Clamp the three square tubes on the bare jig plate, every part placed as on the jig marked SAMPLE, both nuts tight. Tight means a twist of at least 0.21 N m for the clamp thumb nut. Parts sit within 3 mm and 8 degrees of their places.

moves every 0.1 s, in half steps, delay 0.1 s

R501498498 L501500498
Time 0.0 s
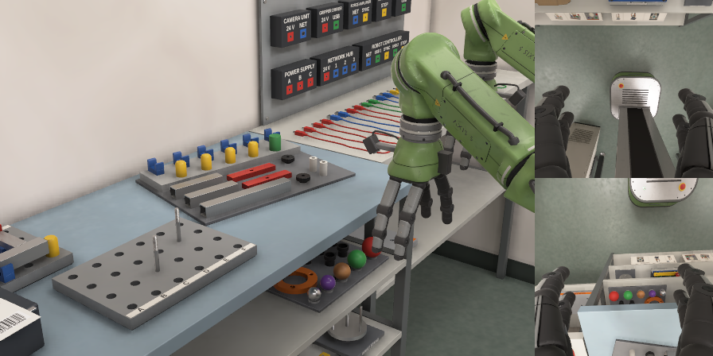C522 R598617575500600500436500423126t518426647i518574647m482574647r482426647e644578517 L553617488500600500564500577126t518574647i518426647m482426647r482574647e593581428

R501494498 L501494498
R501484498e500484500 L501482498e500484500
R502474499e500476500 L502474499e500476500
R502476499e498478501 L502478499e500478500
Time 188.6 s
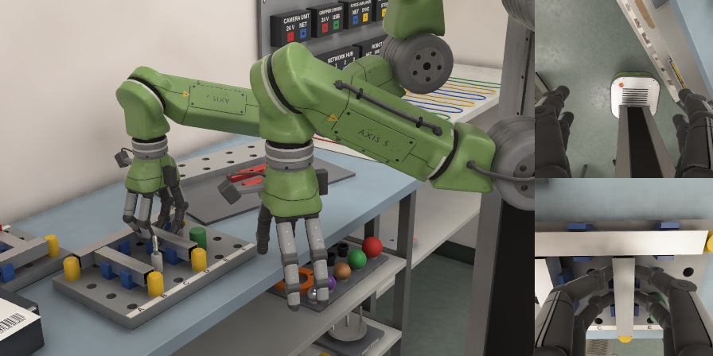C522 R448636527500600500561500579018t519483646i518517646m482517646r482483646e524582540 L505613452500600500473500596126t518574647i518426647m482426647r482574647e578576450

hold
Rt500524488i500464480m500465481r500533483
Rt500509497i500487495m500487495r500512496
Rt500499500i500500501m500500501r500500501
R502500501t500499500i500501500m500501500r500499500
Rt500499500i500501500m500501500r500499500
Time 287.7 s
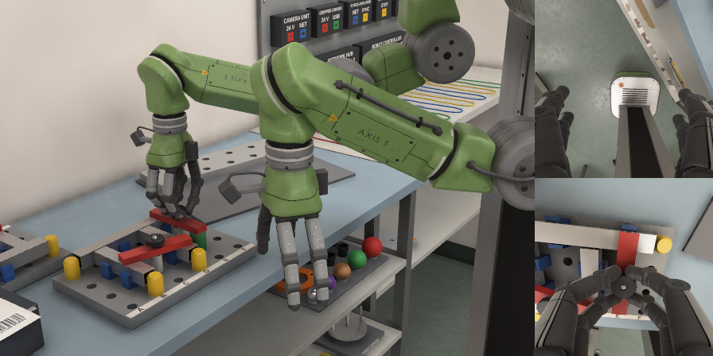C522 R455629537501600500568500573003t519490645i518509645m482510645r482490645e531577543 L505613452500600500473500596126t518574647i518426647m482426647r482574647e578576450

R502498499500612500500t499509496i500485493m500485493r500515493
R502498499500612500500m500484493
R502498499502610499500i500486493m500485493r500514493
R501496498502610499500t500508497i500487494m500486494r500513494
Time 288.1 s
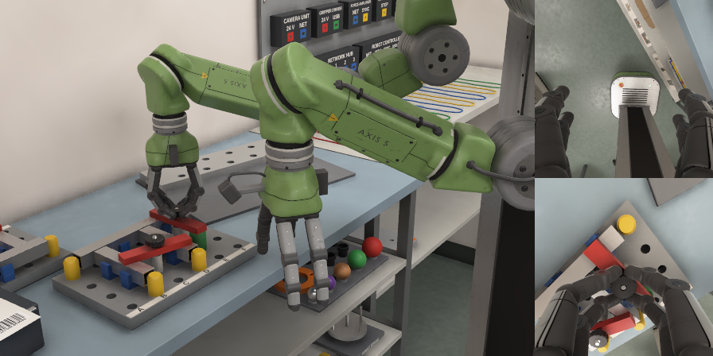C522 R455629537501600500600499499002t519491645i518509644m482509645r482490645e531582543 L505613452500600500473500596126t518574647i518426647m482426647r482574647e578576450

R502496499500612500500t500507497i500488495m500488494r500512495
R502498499500612500500r500511495
R500498500500612500500t499506497i500490495m500489495r500510495
R502498499500612500500t499505498i500491496m500491496r500509496
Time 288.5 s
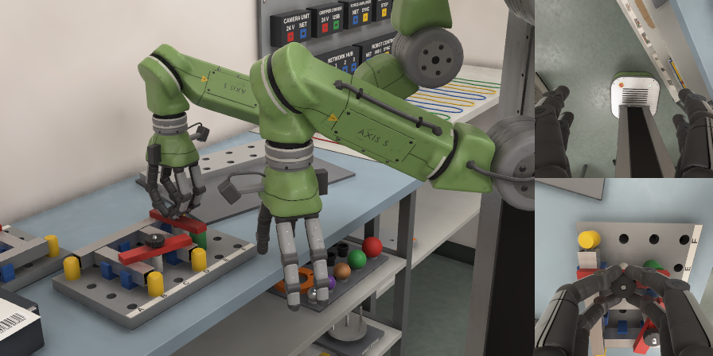C522 R455629537500600500567500426002t519491645i518509645m482509645r482490645e530586543 L505613452500600500473500596126t518574647i518426647m482426647r482574647e578576450

R502498499500612500500t499504498i500492496m500492496r500508496
R500498500502612499500r500508497
R502498499502612499500
R502498499500612500500t499506498i500490496m500489496r500510496e496504501
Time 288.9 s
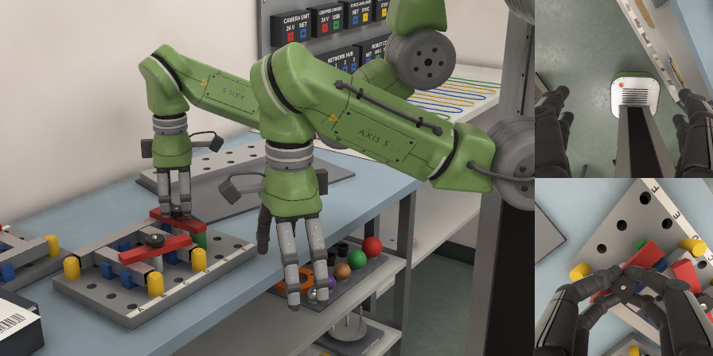C522 R455629536500600500490500400003t519490645i518509645m482510645r482489645e529589543 L505613452500600500473500596126t518574647i518426647m482426647r482574647e578576450

R502498501500612500500t499508496i500488494m500487494r500513494
R502498501500612500500i500487494e496502501
R502498499500612500500t500509496m500486494r500514494e498500501
R502496499500612500500t500508497i500488495r500513495e498498501
